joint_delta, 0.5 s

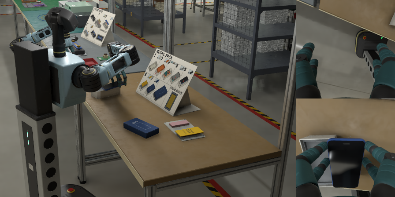R joints 105 -1 -103 74 101 -82 172, 486 67 90, 11 -4 -99, -17 -99 2, 64, tips 19 -39 131, 19 41 131, -19 41 131, -19 -40 131. L joints -37 87 66 123 104 -115 123, 330 387 197, 0 0 -100, 0 -100 0, 112, tips 19 66 131, 19 -66 131, -19 -66 131, -19 66 131. Torso joints 593. Base. Camera -1027 -1796 962, 64 67 -38, 73 -68 1

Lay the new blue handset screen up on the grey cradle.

R483352502335504498477485t500516498i500475497m500475496r500524496 L500501500500502501502500 B500500500
